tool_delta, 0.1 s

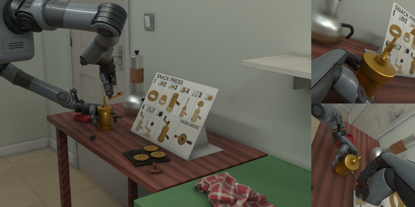R -200 416 1695, 17 98 -8, -7 10 99, 11, tips 17 31 123, 24 58 125, 6 59 125, -14 43 57. L -232 574 1798, 54 48 -69, -79 1 -62, 90, tips 17 7 123, 28 -100 125, 6 -100 125, -13 -40 67. Base. Camera 616, 0 27 96, 100 0 0

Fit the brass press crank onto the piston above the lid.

R526522481504505511489t501511498i500493498m500494497r500499500 L500500500500500500499t500500500i500500500m500500500r500500500 B500500500
